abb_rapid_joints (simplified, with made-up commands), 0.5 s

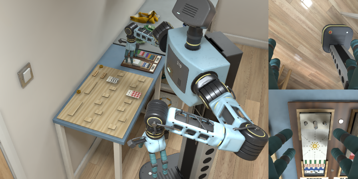R joints -37 25 65 89 43 -93 74, 91 -642 56, -1 -1 -100, -65 -76 1, 62, tips 18 -40 131, 19 39 131, -19 39 131, -19 -39 131. L joints 151 79 -131 113 107 -105 122, 384 369 397, 0 0 -100, 0 -100 0, 112, tips 19 66 131, 19 -66 131, -19 -66 131, -19 66 131. Torso joints 790. Base. Camera 676 936 1288, -27 -69 -67, -94 35 2
T_ROB_R: MoveAbsJ [-36.7,25.3,65.5,89.1,42.8,-92.9,74.3], v10, fine, tool0;
T_ROB_R: g_MoveTo 61.9;
T_ROB_R: Set_thumb [18.5,-39.5,130.9];
T_ROB_R: Set_index [18.6,38.6,130.8];
T_ROB_R: Set_middle [-18.6,39.0,131.0];
T_ROB_R: Set_ring [-18.6,-39.1,130.9];
T_ROB_L: MoveAbsJ [151.3,79.2,-130.6,112.8,107.1,-104.6,121.9], v10, fine, tool0;
T_ROB_L: g_MoveTo 111.7;
T_ROB_L: Set_thumb [18.6,66.1,131.1];
T_ROB_L: Set_index [18.6,-66.1,131.0];
T_ROB_L: Set_middle [-18.6,-66.1,131.0];
T_ROB_L: Set_ring [-18.6,66.1,131.0];
Set_torso [789.9];
Set_base [0.0,0.0,0.0];

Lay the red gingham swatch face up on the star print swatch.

T_ROB_R: MoveAbsJ [-39.0,10.7,59.6,117.1,38.5,-100.4,88.0], v300, fine, tool0;
T_ROB_R: g_MoveTo 63.0;
T_ROB_R: Set_thumb [18.5,-40.0,130.9];
T_ROB_R: Set_index [18.6,39.2,130.8];
T_ROB_R: Set_middle [-18.6,39.7,131.0];
T_ROB_R: Set_ring [-18.6,-39.9,130.9];
Set_base [0.0,0.2,0.0];
